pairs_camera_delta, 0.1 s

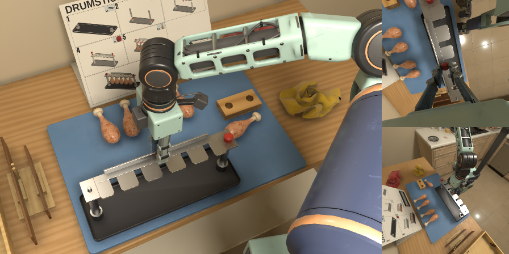R -70 52 963, -6 57 82, 42 76 -50, 21. Base. Camera 1037, 6 -56 -82

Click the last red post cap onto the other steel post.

position x=-39 y=+14 z=-13 rotation rx=+0.1 ry=-0.3 rz=+0.2 grip=-20
